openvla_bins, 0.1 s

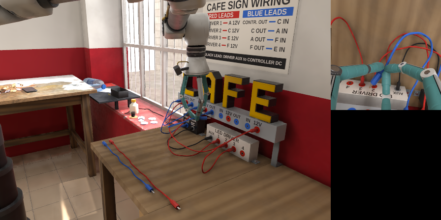R 103 22 863, 4 94 33, -19 -31 93, 0, tips 0 -10 198, 2 2 199, -6 4 197. Base. Camera 433, 0 -95 -30

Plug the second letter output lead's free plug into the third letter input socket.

133 127 135 128 110 121 6 128 128 128 128 128 128 128 128 128 128 128 128
